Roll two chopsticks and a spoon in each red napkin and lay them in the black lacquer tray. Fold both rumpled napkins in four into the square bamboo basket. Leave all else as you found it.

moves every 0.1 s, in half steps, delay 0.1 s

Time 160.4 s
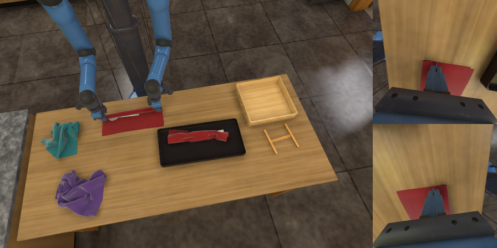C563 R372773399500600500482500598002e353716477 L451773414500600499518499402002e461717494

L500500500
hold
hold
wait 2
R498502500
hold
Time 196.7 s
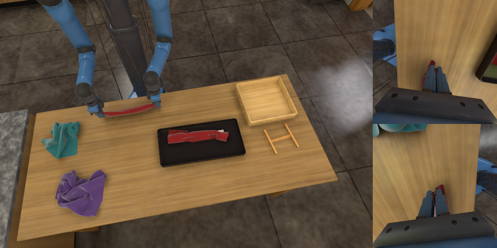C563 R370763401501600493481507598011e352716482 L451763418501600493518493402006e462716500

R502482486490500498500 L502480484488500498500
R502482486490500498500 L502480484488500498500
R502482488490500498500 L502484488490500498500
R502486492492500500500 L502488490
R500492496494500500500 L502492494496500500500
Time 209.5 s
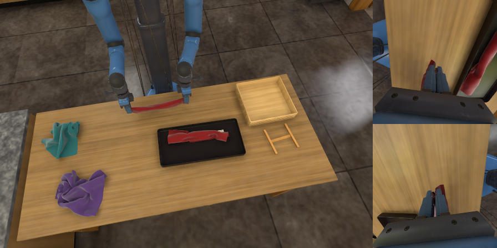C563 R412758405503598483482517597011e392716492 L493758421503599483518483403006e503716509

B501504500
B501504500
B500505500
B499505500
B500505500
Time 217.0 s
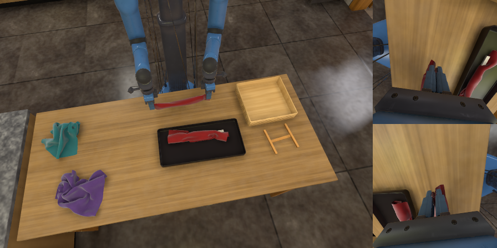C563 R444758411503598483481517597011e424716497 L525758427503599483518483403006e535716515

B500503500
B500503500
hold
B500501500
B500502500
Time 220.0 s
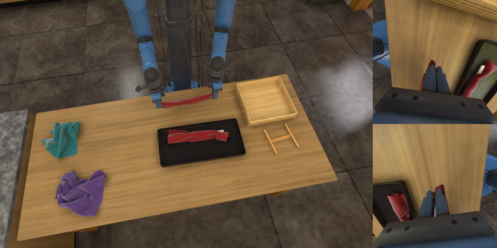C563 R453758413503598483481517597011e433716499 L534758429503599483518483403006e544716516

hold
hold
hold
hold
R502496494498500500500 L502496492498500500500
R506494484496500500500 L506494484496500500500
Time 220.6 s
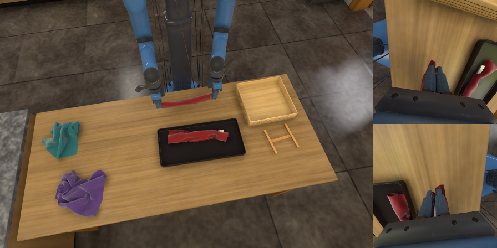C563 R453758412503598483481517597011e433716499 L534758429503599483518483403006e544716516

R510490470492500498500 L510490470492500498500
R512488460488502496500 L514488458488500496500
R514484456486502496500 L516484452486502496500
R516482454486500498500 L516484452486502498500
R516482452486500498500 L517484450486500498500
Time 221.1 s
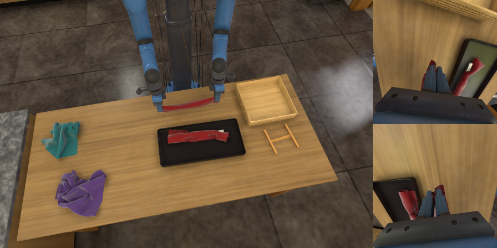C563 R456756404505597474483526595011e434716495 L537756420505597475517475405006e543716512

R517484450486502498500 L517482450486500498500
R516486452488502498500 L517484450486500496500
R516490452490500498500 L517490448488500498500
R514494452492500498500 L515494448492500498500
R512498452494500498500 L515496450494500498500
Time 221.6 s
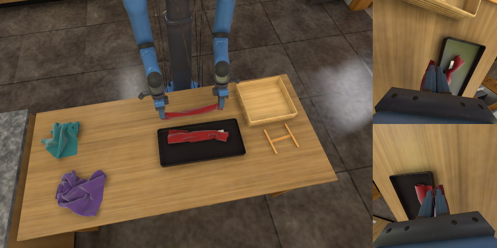C563 R461752391507593464484537591010e436717487 L541752406507593464516463409006e543717505

R515498450494500498500 L515498450494502498500
R514498452 L515500450
R514500452496500498500 L515500450496500500500
R514500452494500498500 L515500450494500500500
R512500452494500500500 L515500450494500498500
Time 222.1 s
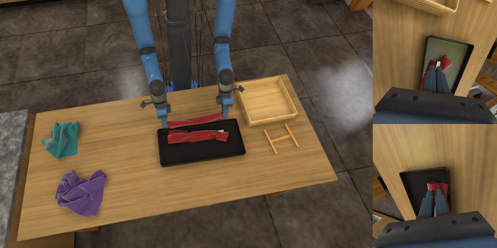C563 R465752377508591460485541590010e439716476 L545752392508591460515459410006e542716494

R512498452494500500500 L515498450494500498500
R514498452 L515498450
R514500452496500498500 L515500450496500500500
R514500452494500498500 L515500450494500500500
R512500452 L515500450494500498500
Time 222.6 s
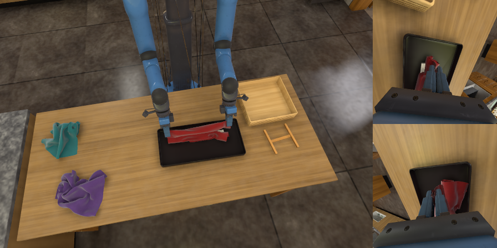C563 R469752362509589455485546588010e443714464 L550752377508589455515455412006e543713481

R514498452496502500500 L515498450494500498500
R512498454494502500500 L515498450
R512502454494500498500 L515502450496500500500
R512508454 L512508452496500500500
R510514454498500500500 L510514456
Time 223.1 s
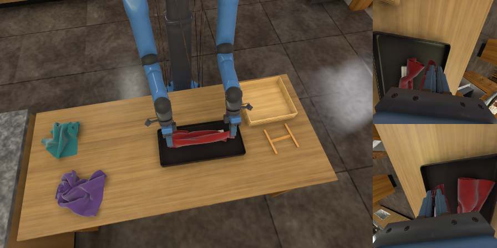C563 R473753349509587452486549586010e446710453 L554753363509587452514451414006e545709469

R508520456 L508520458498500500500
R506522460 L508524458
R506522464 L506522462
R504516472 L504514474
R502510482 L504508484
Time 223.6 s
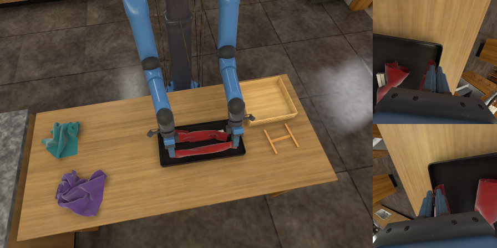C563 R475759338509587451486550586010e448706443 L556759351509587451514450414006e546704459

L502504492
hold
R500498502
hold
hold
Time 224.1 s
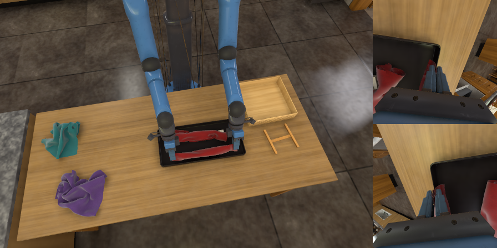C563 R475760336509587451486550586010e449705442 L557760350509587451514450415006e546704458

hold
hold
hold
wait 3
R500502500 L500502500
R500506500 L500504500
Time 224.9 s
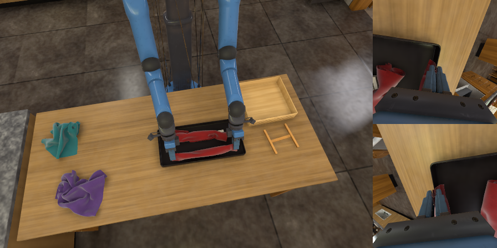C563 R475760336509587451486550586010e449705442 L557760350509587451514450414006e546704458

R500508500 L500508500
R500512500 L500512500
R500514500 L500514500
R500516500 L500516500
R500516502 L500516500
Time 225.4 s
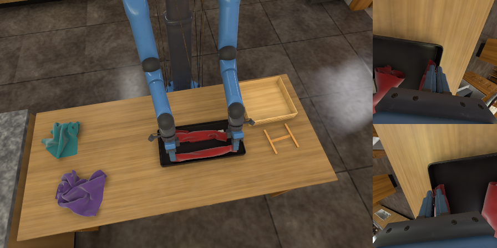C563 R475764336509587451486550586010e449705441 L557764349509587451514450415006e546703458

R498516504502500500500 L500516504502500500500
R498514508506500500500 L500514508506500500500
R498512510508500502500 L498514510508500500500
R498512512510500502500 L498512510508500502500
R498512512510500502500 L498510512510500502500
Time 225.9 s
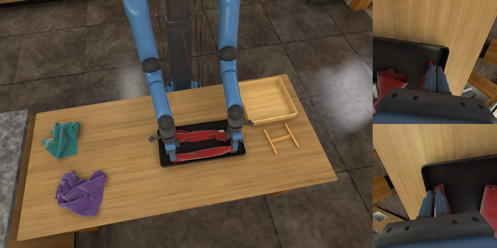C563 R475768338508589456486545588010e449704440 L556768351508589456514455412006e546703456

R498510512512500502500 L498510514512500502500
R498508512514500502500 L498510512514500502500
R498508512514500502500 L498510512514500502500
R498510512514500502500 L498508512514500504500
R498510512514500502500 L498508512516500504500
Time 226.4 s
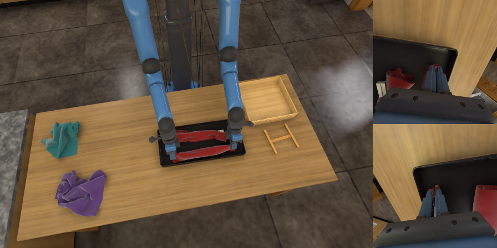C563 R475770341507594466485535593010e450702437 L556771354507594466515465408006e546700453

R498506512514500504500 L498506512516500502500
R498504512516500504500 L498504510514500502500
R498506512516500502500 L498504510514500502500
R498504510514500502500 L498504510516500502500
R496504510514500504500 L498504512516500502500
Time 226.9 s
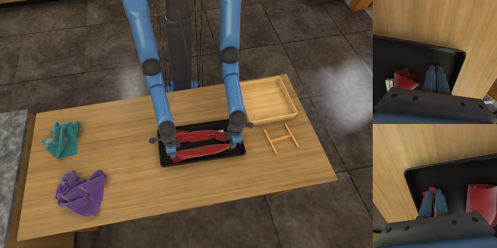C563 R474773344504598481484520597010e451698431 L555772357504598481516481403006e547695446

R498504508514500502500 L498504512514500504500
R498504510514500502500 L500504510512500504500
R498502508510500502500 L500504508510500502500
R498502506506500502500 L500502506508500500500
hold
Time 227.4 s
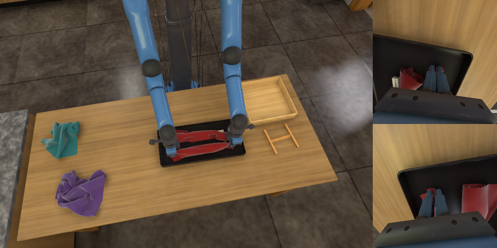C563 R473773346502600491484509598010e452693426 L555773359501600491516491402006e548690440

R500500500502500500500
hold
hold
hold
hold
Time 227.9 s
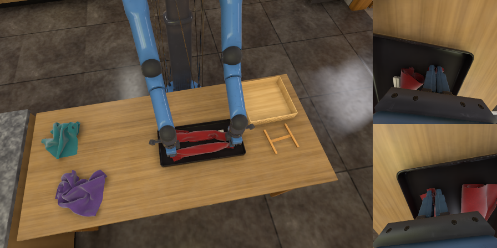C563 R474773346502600492484509598010e453693425 L555773360501600491516491402006e548690440

hold
hold
hold
R500500502500500500518 L500502500500500500520
hold
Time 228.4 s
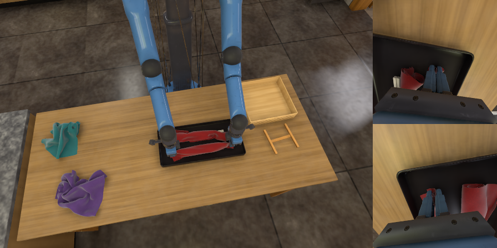C563 R474773346502600492484509598010e453693426 L555773360501600491516491402006e548690440

R500502500
hold
hold
R500498500
hold
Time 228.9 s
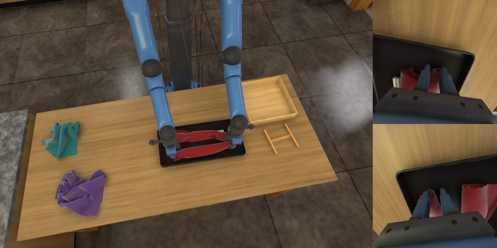C563 R474774346502600492484509598028e453693426 L555774360501600491516491402026e548690440

hold
hold
hold
R500494500 L500494500
R500488500 L500486502
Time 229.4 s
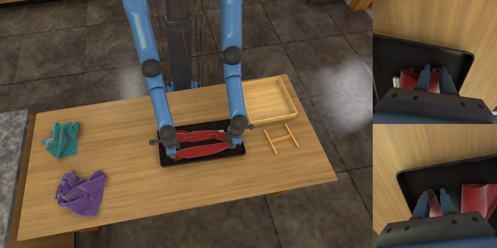C563 R473773346502600492484509598028e453693426 L555773359502600491516491402026e548690440

R498478502 L502478504
R498470504 L502470502
R498466506 L502466504
R496466508 L500468506
R492472522 L500474508502500500500
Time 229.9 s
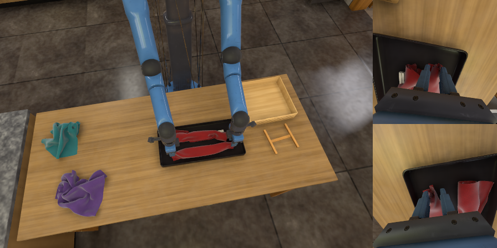C563 R473765347502600491484509598028e451696429 L555765360502600491516491402026e548693444

R486480536502500500500 L498480514
R481486552504498502500 L496484520502500500500
R479488562 L496488524504498500500
R477490566504500500500 L496492526
R477490566504500500500 L496492526504500502500
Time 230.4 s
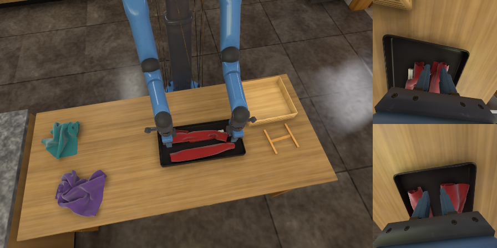C563 R468761359501600493483507598028e448704439 L554762365501600494517494402026e547696448

R477492564504498500500 L496492526504500502500
R477492564504498502500 L496490522
R479490566504500502500 L496492524504498500500
R479490566504500500500 L496492524
R477492566504498500500 L496492524504500500500
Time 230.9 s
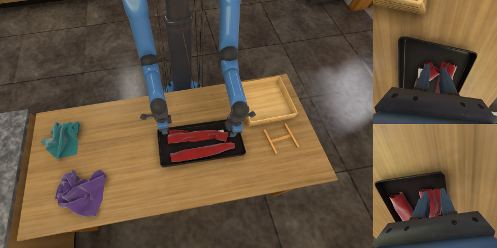C563 R462759377501600496482504598028e444711455 L553759372501600497518497402026e547700453

R477492564504498502500 L496492526504500502500
R477492562504500502500 L496492524504498502500
R479492556504500500500 L496494522
R486494542504500500500 L496494516502500500500
R492496528 L498496510
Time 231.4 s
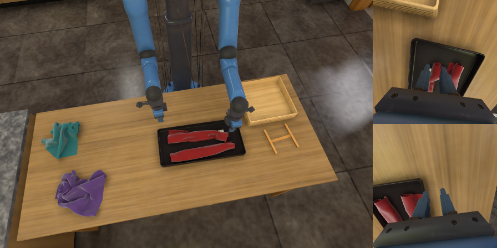C563 R456756394500600499481501598028e440716471 L552757378500600499519499402026e546704458

R496498514
hold
L500500500
hold
L500500502500500500497
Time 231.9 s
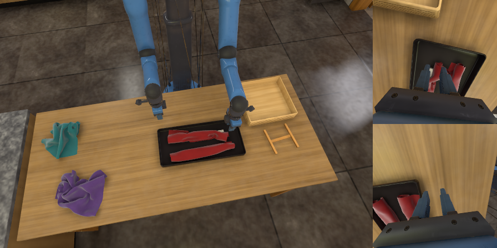C563 R456756396500600500482500598028e439716472 L552757379500600500519500402026e546704459

L498504502
L498512504
L496522510500500500497
L494532514500500500497
L494536512
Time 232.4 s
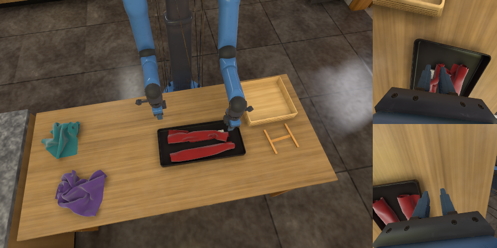C563 R456756396500600500482500598028e439716472 L551761380500600500519500402020e546705460

L494534512500500500497
L496530506
L498526504500500500497
L498524500
L498522500500500500497
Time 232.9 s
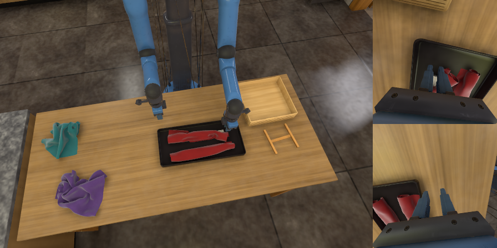C563 R456756396500600500482500598028e439716472 L550770382500600500519500402014e545706462

L498516500
L500510500500500500497
L500504500
L500500500500500500497
hold
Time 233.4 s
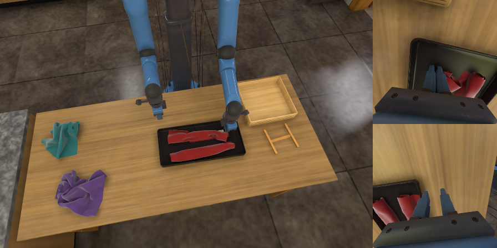C563 R456756396500600500482500598028e439716472 L550773382500600500519500402000e545706461

hold
L498500500
L496500500
L494498500
L492498498
L490500498
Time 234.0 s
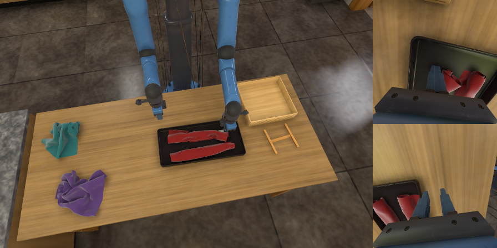C563 R456756396500600500482500598028e439716472 L549773382500600500519500402000e545706461

L488500498
L488500498
L488498498
L490498500
L490500500
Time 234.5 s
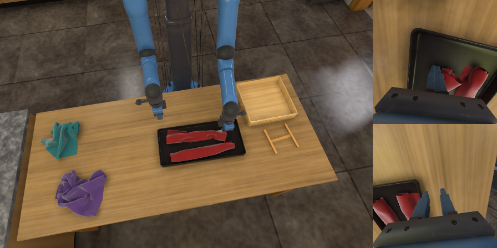C563 R456756396500600500482500598028e439716472 L545773381500600500519500402000e544705461

L490500500
L490500498
L492500498
L494500500
hold
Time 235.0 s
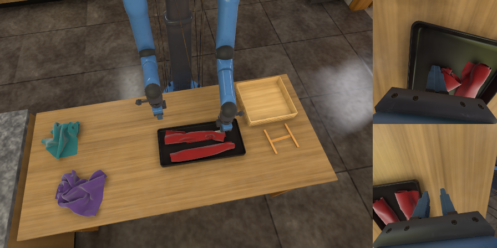C563 R456756396500600500482500598028e439716472 L543773381500600500519500402000e543705460

hold
hold
hold
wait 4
R502502494500500500537 L500498500500500500521
R504504484
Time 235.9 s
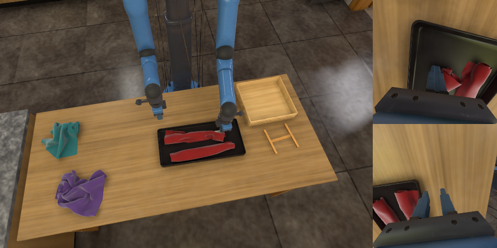C563 R456756396500600500482500598028e439716472 L543773381500600500519500402000e543705460

R508508470 L500500498
R512510460
R514512454 L502500498
R515512450
R515514450500502500500
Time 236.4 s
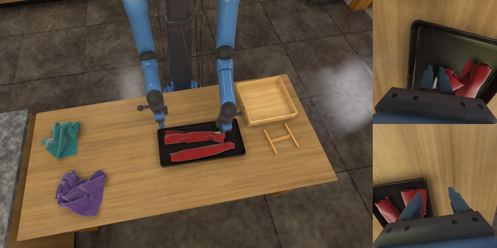C563 R459759386500600500482500598065e442714462 L543773381500600500519500402021e543705460

R515514450
R514512452 L502498500
R512512452
R512512452500502500500 L502500498
R512510456
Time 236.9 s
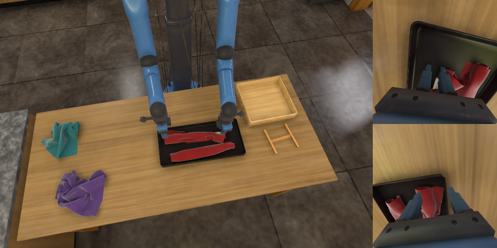C563 R463763372500600500483500598065e445709449 L544773381500600500519500402021e543705460

R510508466
R506506478
hold
hold
R500498500
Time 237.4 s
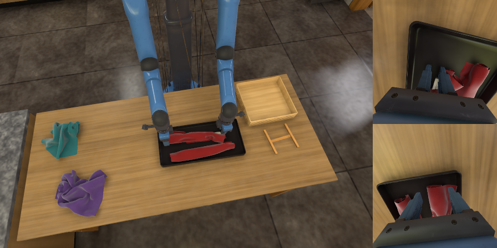C563 R464765366500600501483499599065e446706443 L544773380500600500519500402021e543705460

hold
R500500500
R500502500
R500506500 L496500500
R500510502 L494498500
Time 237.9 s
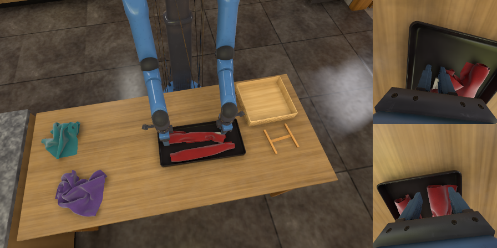C563 R465765366500600500483500599065e446706443 L544773380500600500519500402021e543705460

R500512502 L492498498
R500516500 L490498498
R500516500 L490500498
R500516500 L492500498
R500516500 L492500498
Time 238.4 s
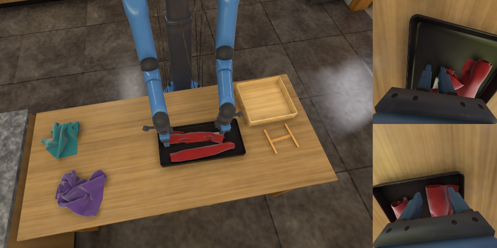C563 R465770366500600501483499599065e446706443 L541773380500600500519500402021e542704459

R500516500 L490498500
R500514500 L490498500
R500510500 L494500500
R500506500 L496500500
R500504500
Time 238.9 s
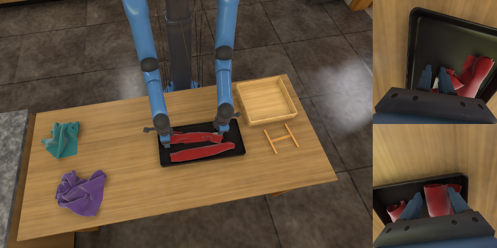C563 R465773366500600500483499599065e447706443 L539773379500600500519500402021e541704459

hold
hold
hold
hold
R500498502500500500497 L500500500500500500497
hold
